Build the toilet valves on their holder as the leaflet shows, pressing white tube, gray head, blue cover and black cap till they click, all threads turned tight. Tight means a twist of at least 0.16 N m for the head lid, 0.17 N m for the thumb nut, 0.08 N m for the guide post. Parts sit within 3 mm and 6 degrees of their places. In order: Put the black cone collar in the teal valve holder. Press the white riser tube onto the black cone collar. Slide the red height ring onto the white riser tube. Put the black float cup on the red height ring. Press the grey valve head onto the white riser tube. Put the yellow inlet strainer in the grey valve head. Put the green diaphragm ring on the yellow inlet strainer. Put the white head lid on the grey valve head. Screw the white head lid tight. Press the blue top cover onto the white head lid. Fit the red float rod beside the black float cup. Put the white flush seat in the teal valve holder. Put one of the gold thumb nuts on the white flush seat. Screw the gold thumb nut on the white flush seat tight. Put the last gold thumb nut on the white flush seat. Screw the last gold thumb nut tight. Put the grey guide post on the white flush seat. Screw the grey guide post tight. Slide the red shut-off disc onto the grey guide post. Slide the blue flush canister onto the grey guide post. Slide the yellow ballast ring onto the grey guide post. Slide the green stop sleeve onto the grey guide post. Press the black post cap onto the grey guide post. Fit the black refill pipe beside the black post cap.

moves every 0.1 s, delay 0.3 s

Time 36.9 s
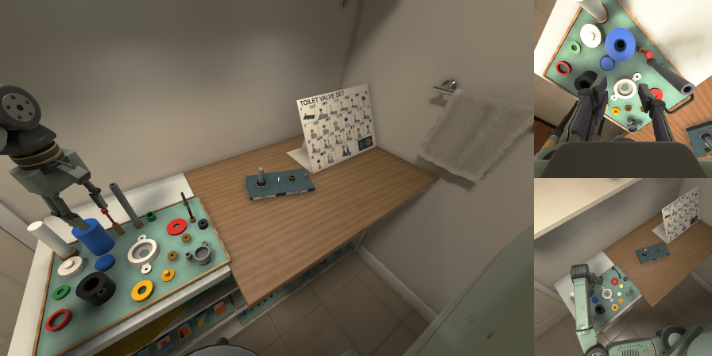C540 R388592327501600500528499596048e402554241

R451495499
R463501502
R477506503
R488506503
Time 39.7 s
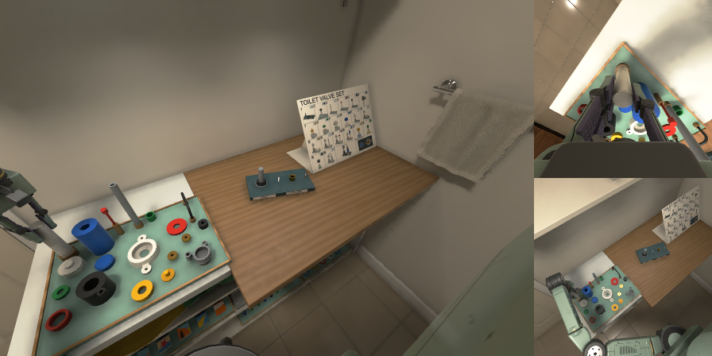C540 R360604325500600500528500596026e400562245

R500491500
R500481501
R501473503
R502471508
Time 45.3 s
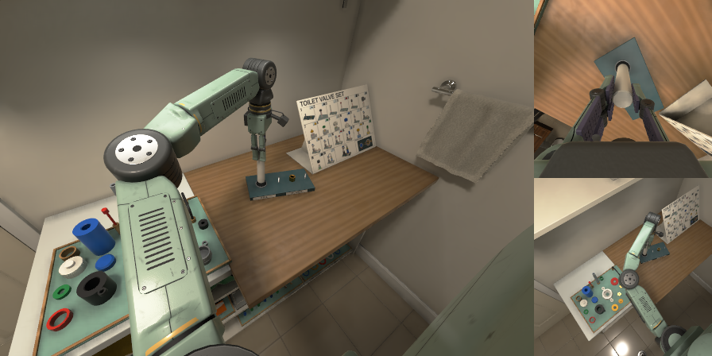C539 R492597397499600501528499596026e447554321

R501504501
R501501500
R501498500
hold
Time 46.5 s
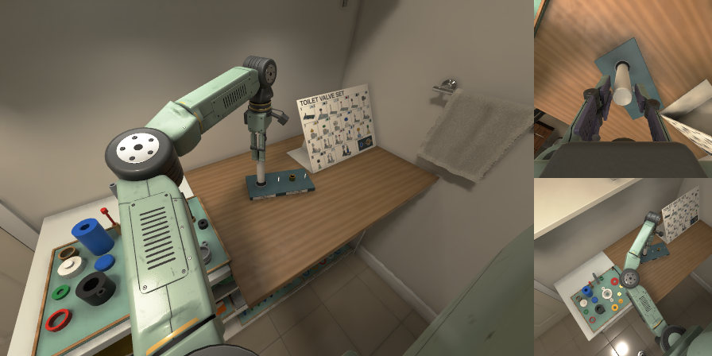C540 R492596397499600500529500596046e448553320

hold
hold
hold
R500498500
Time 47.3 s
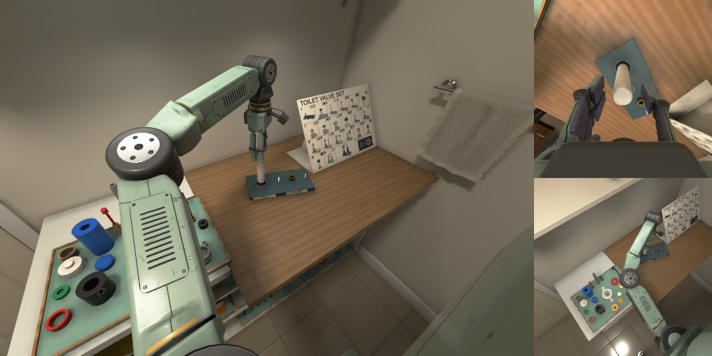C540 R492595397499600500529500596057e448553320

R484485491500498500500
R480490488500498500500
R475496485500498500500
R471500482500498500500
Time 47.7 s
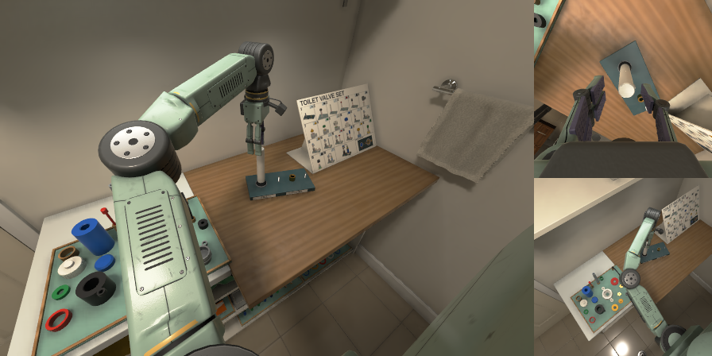C540 R488587394499600500527500596057e446549318

R463506476500496500500
R459510471500495500500
R456512467499494500500
R457512465499494499500
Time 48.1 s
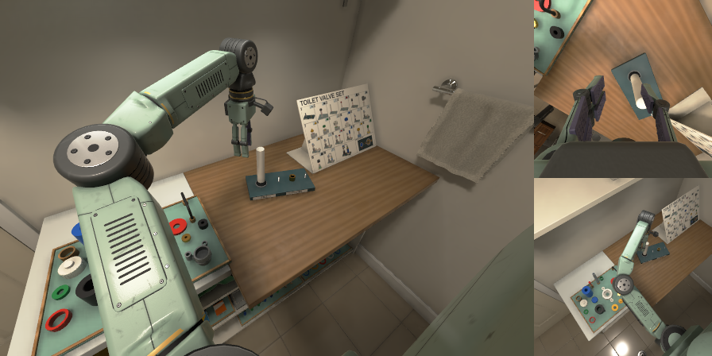C540 R476587387499600501524499597057e435548309

R458512463499494499500
R459512462499494500500e469502456
R460512460499493500500
R461512460499492500500
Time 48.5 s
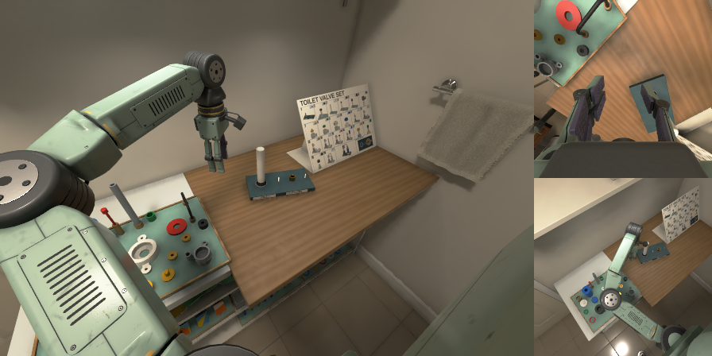C540 R458592373500600501516499599057e419550293

R463512460499492500500
R462512459499492500500
R464511459499493500500
R463512457499492500500
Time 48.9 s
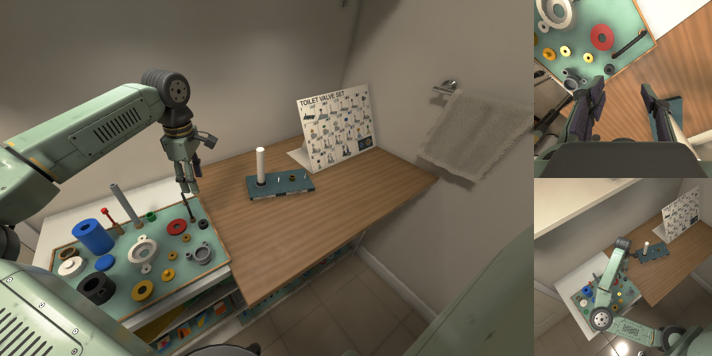C540 R442597355500600501504499600057e408552273

R465512457499492500500
R465512457499492500500
R466512458500493500500
R466512457500493500500
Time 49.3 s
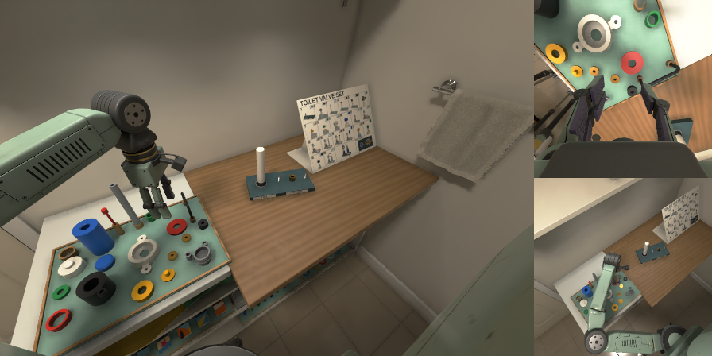C540 R426602338500600500493500600057e402556252

R465512456499493500500
R464512456499493500500
R465512457499493500500
R465512457499494500500
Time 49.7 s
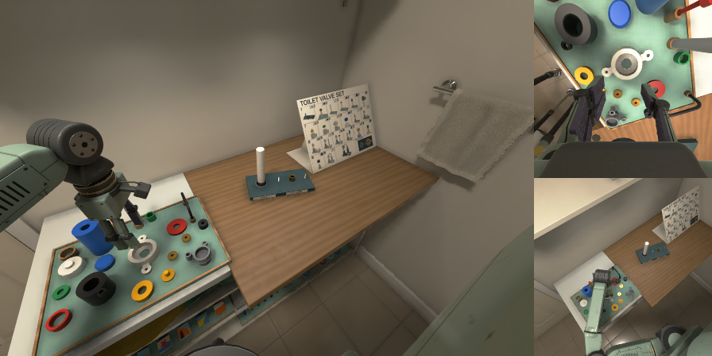C540 R412607320500600501483499599057e401561231

R464513457499495500500
R464514458500495500500
R465516461500495500500
R468518465500496500500
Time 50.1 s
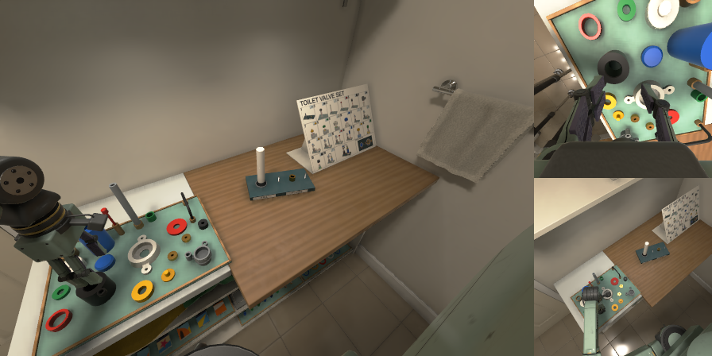C540 R397612302500600500474500597057e405566213

R477520476
R487518487499499500500
R494512495
R498504498
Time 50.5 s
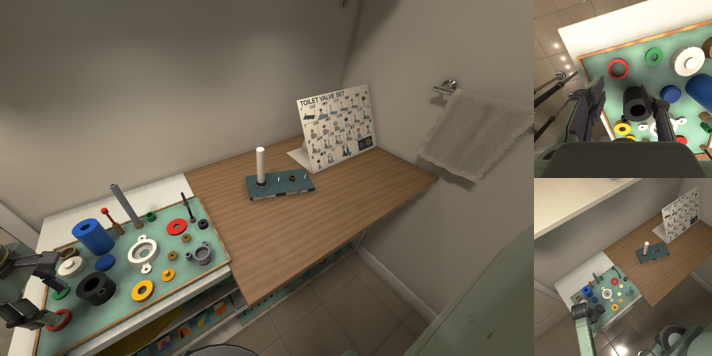C540 R385620288501600501469499595057e409572201

hold
hold
R501509500500499501500
R501517500
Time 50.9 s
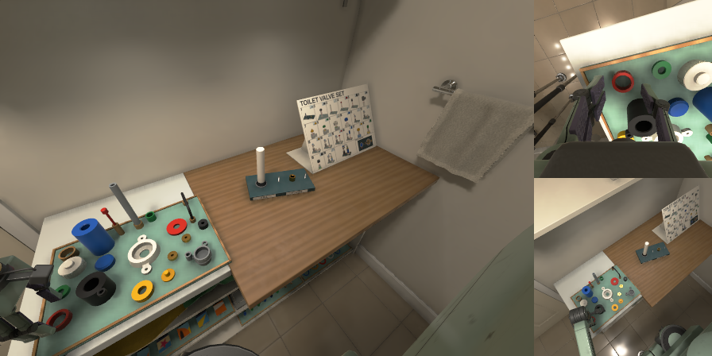C540 R383623286501600500469500595057e409574201

R501521500
R500518500
R500512500
hold
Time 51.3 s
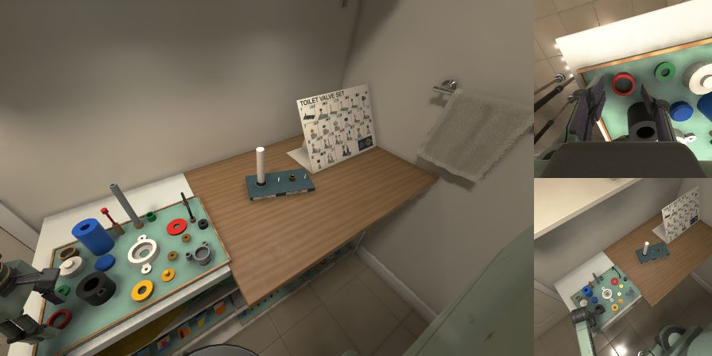C540 R383628286500600500468500595057e410576200

hold
hold
R500499500500500500477
hold
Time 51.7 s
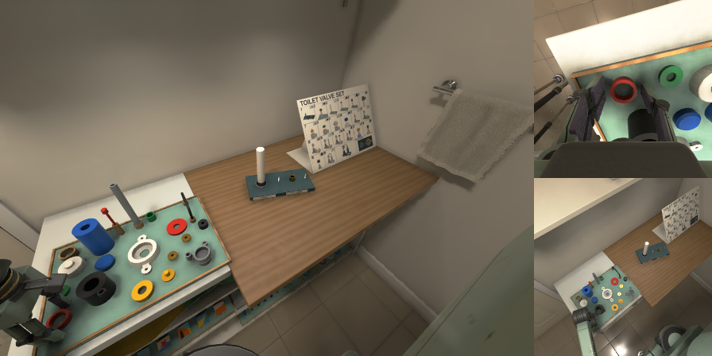C540 R383631286500600500468500595057e410578200

R500500500
hold
hold
hold
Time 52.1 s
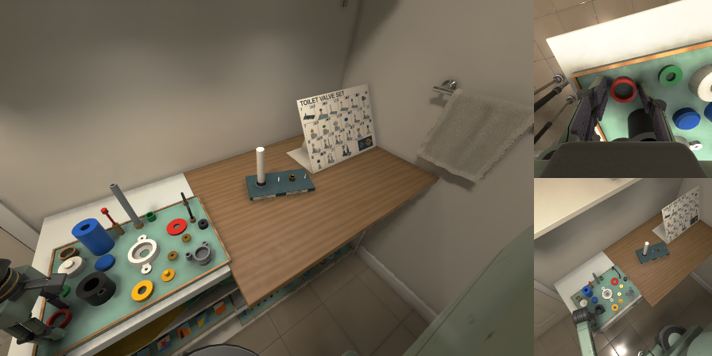C540 R383631286500600500468500595042e410577200

hold
hold
R500495500
R501486500
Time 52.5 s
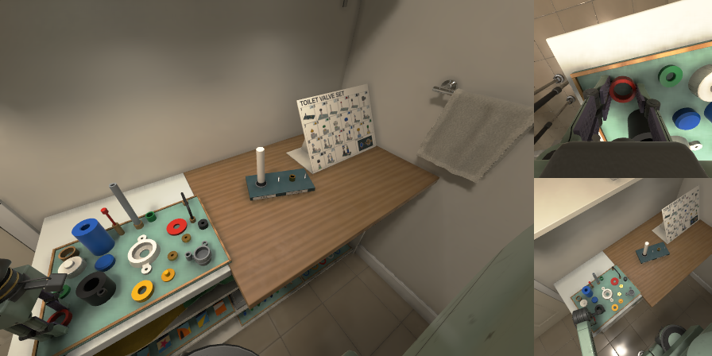C540 R383631286500600500468500595038e410577200

R503476503
R508469508
R513469514
R518473519
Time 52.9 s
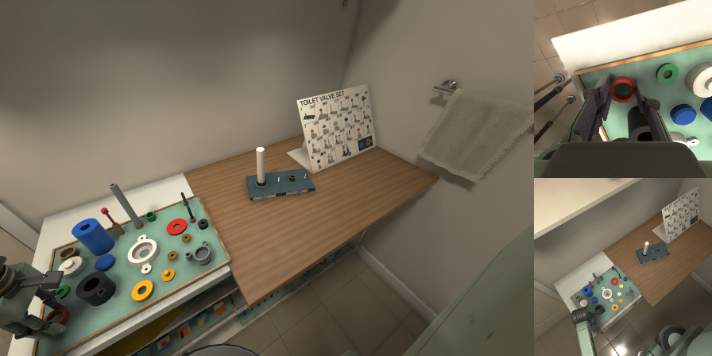C540 R384626286500600500468500595038e410575200

R524479524
R529483530
R533485534
R536487537
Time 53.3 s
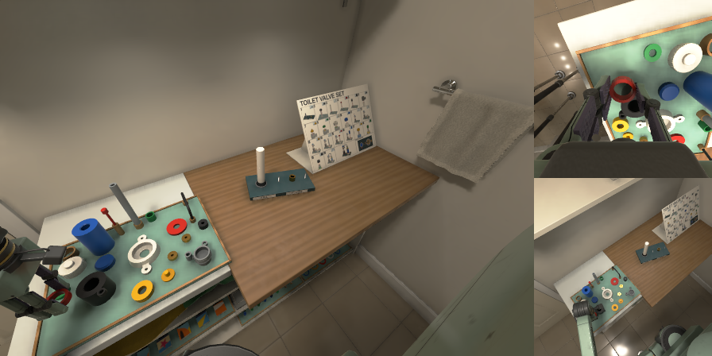C540 R391614294500600500468500595038e407568206

R537488538
R539487539
R539487540
R538488540
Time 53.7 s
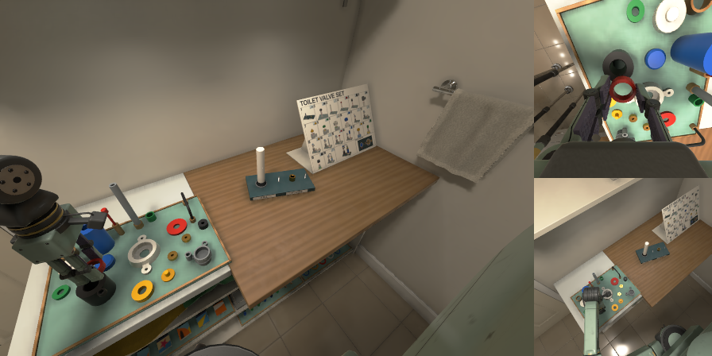C540 R405608309500600500468500595038e403562220

R539488540
R538488538
R538487538
R538487539
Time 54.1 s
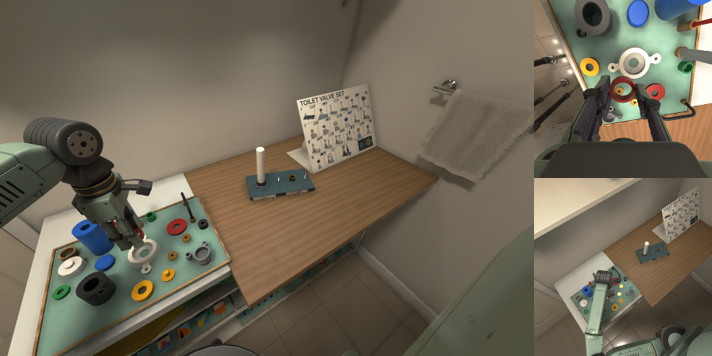C540 R422603325500600500468500595038e402556239

R539487540
R539487540
R538488540
R538488539
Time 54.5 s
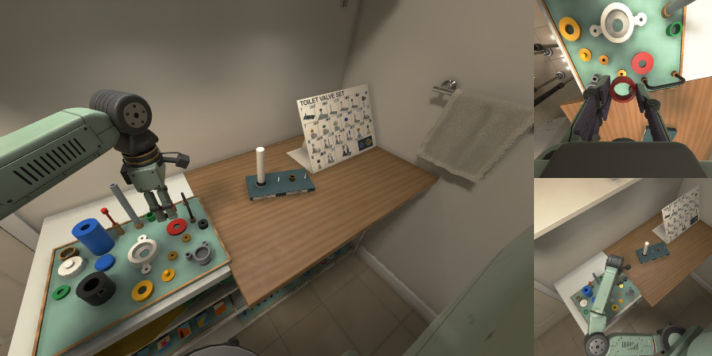C540 R438598341500600499468501595038e405550259

R538488539
R538487539
R538487539
R539487539
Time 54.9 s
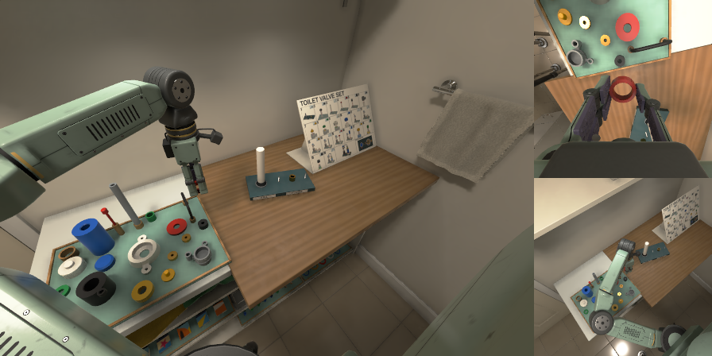C540 R454592358500600499468501595038e413545279

R538488539
R538488540
R537488539
R538489540
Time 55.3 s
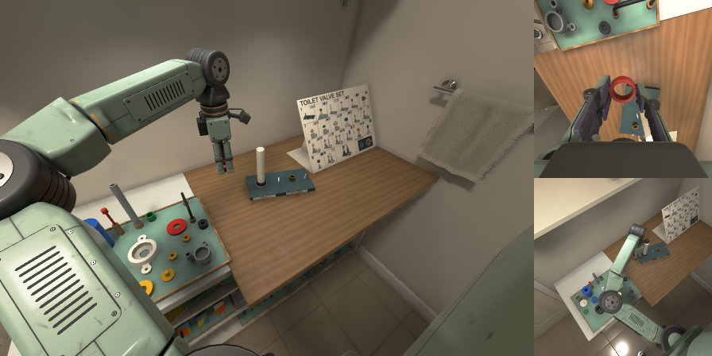C540 R470587374500600499468501595038e426543298

R536492537
R532497533
R521504523
R510511512
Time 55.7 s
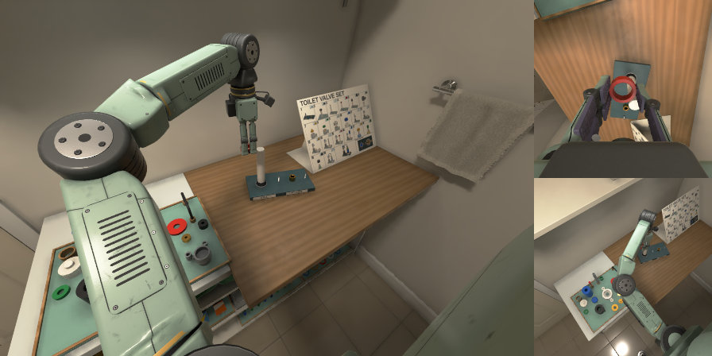C540 R486583390500600499468501595038e445543313

R502513504
hold
hold
hold
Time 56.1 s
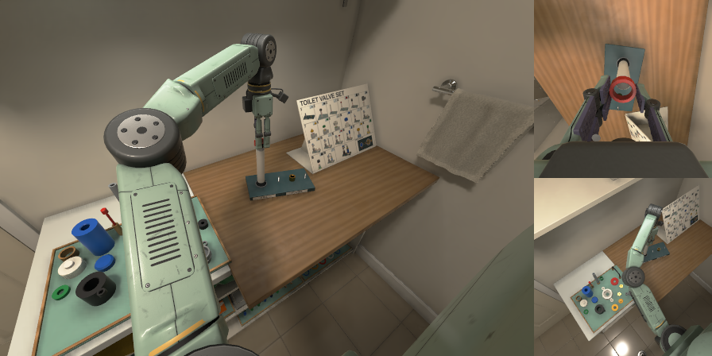C540 R492586397500600500468500595038e452546319

hold
R500504500
R500507500
R500509500
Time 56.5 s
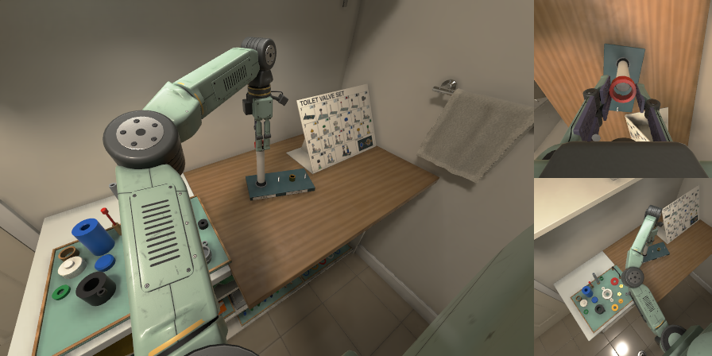C540 R492586397500600500468500595038e451546319

R499509500
hold
R500503500
hold
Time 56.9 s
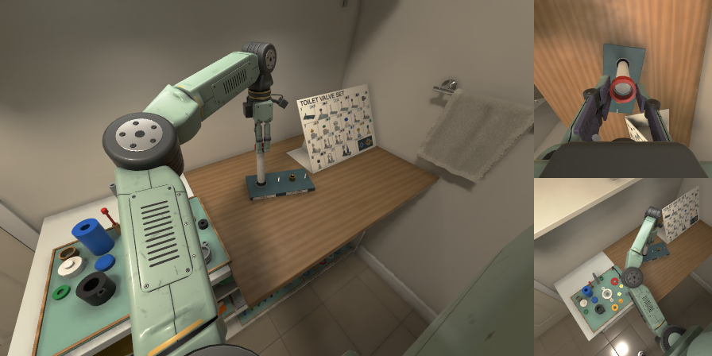C540 R492589397500600500468500595038e450547319

hold
R500508500
R500518500
R500524500
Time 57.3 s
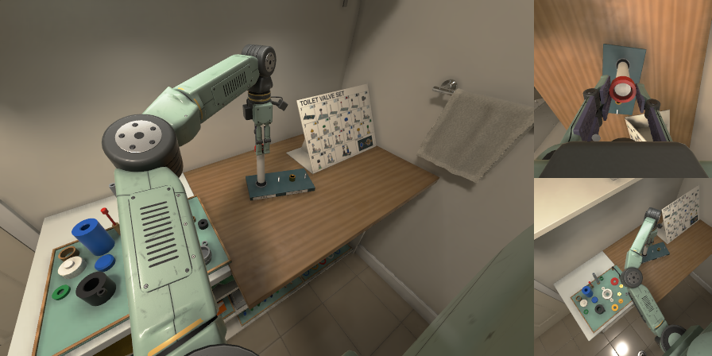C540 R492590397500600500468500595038e450547319

R500524500500500501500
R501516500498500508500
R501506501495500514500
R502500501494500518500
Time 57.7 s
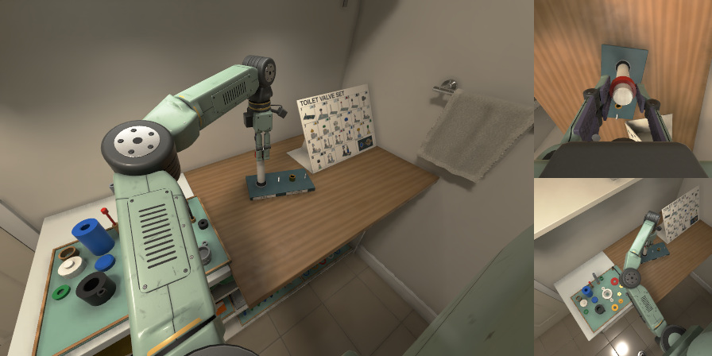C540 R492598397499600500468500595038e448551319

R502500501494500519500
R502500501494500519500
R502500501494500518500
R502500501494500518500
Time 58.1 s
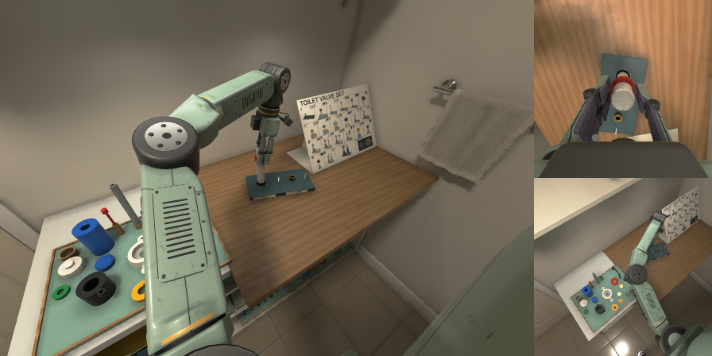C540 R492600397477597493468500595038e461550324

R502501501494499519500
R502501501493500519500e548503507
R502501501494500516500e546498502
R501500500499500505500
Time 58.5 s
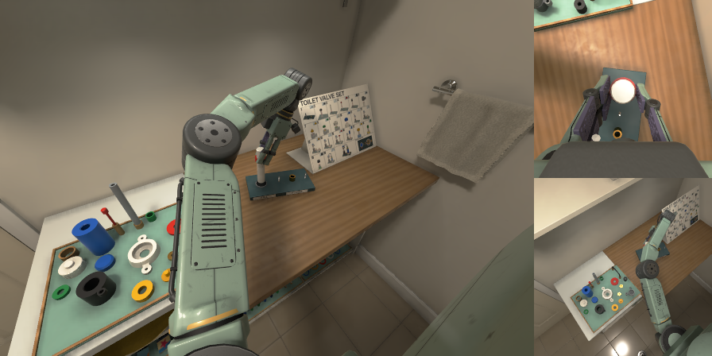C540 R493600397453587484468500595038e477552329

R500500500503500493500
R499504500503500491500
R500510500
R501520500
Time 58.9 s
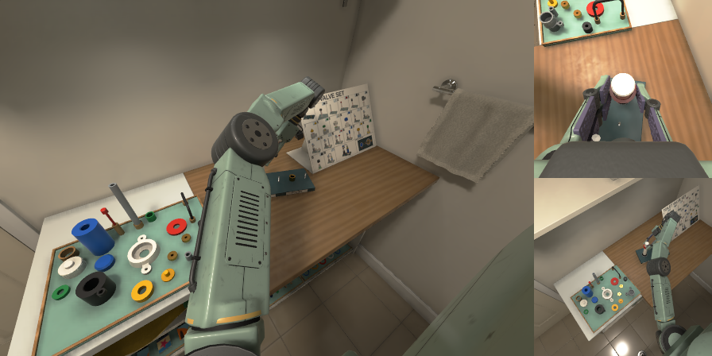C540 R493601397445581482468499595038e484549329

R500525500
R500529500e497507502
R500531500
R500530500
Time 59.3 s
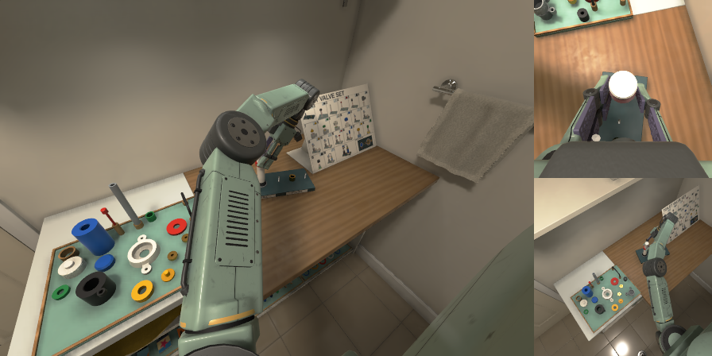C540 R493607397448583482468500595038e481551329

R500528500
R500521500
R500515500
R500508500
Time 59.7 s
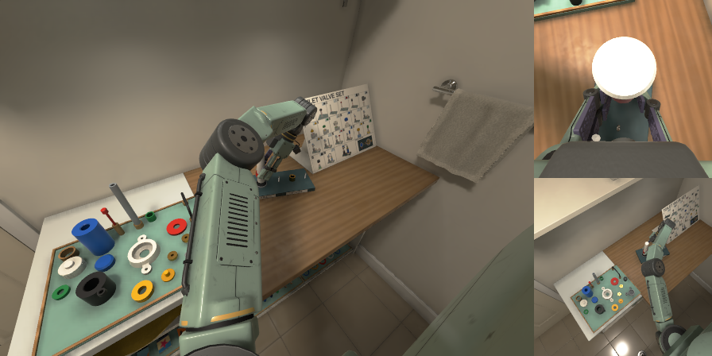C540 R493620397448584482468500595038e481555330

hold
hold
R500501500500500500513
hold
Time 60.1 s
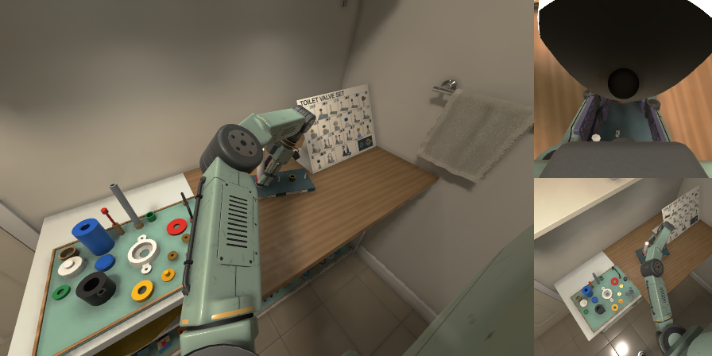C540 R493624397448584483468499595038e480557331

hold
hold
hold
hold
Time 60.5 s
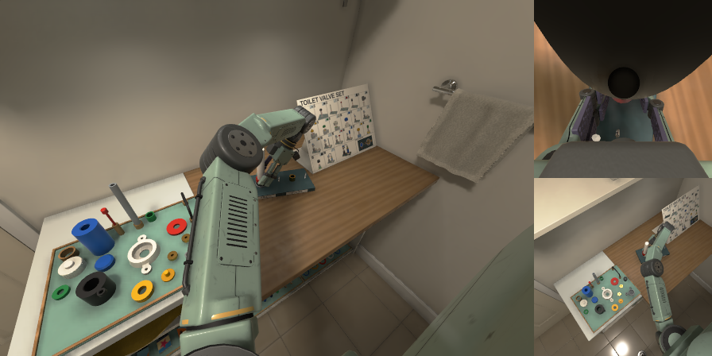C540 R493624397448584483468499595051e480557331

R500495501
R500487501500501499500
R500476500
R500466499
